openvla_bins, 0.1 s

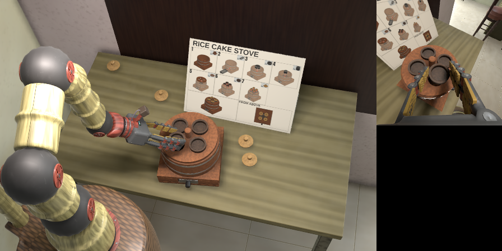R -47 37 1597, 78 17 60, 34 69 -64, 55. Base. Camera 2368, -8 -53 -85

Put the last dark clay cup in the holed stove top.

127 127 130 128 127 127 98 128 128 128
